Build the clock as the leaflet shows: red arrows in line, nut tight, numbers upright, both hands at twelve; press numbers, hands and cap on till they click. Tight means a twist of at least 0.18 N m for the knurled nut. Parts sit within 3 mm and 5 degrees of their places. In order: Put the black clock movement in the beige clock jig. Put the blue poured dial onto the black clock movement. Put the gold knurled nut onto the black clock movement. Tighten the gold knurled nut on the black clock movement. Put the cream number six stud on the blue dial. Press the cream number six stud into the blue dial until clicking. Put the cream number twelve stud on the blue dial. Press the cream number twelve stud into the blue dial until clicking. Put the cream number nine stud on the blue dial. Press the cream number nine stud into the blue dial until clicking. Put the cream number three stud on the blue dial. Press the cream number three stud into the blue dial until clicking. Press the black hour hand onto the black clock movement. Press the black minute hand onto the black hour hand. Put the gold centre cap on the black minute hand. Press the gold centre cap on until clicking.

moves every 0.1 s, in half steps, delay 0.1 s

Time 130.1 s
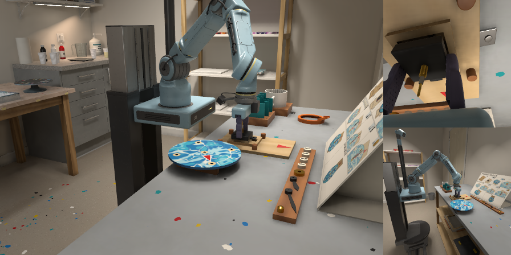C518 R542583500501600501543499590055e531479561

R500506500
hold
hold
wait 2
R500506500
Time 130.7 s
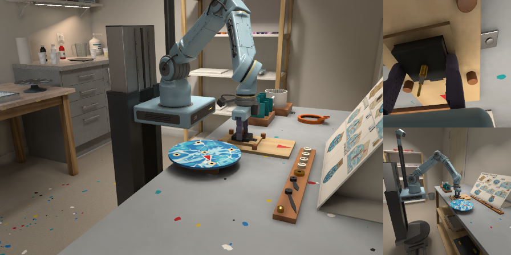C518 R542584500501600500543499591055e531480560

R500512500
hold
R500502500499500502511
hold
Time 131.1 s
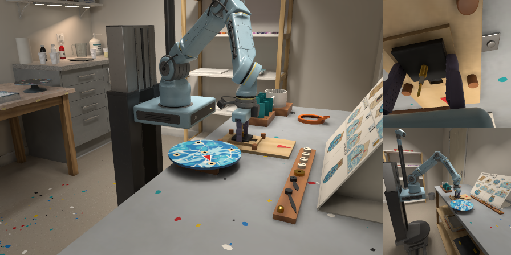C518 R542586500500600500543500590055e532481560

hold
hold
hold
hold
